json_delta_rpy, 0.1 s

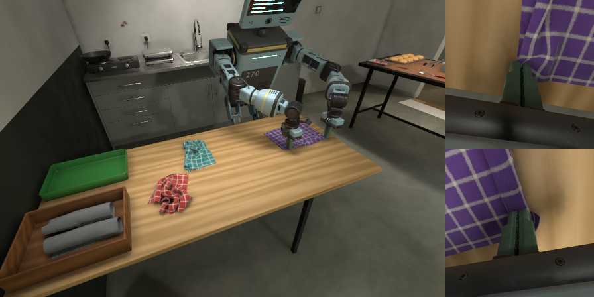R 629 -95 18, 0 5 -100, 100 0 0, 2. L 626 152 16, 0 -6 -100, -100 0 0, 2. Base. Camera 1365 -726 681, -76 27 -59, 36 93 -4

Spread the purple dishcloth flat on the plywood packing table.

{"right": {"position": {"x": 1.4, "y": -0.1, "z": -0.3}, "grip": 0.08}, "left": {"position": {"x": 1.1, "y": 0.2, "z": -0.3}, "rotation": {"roll": -0.2, "pitch": 0.0, "yaw": 0.0}, "grip": 0.11}}
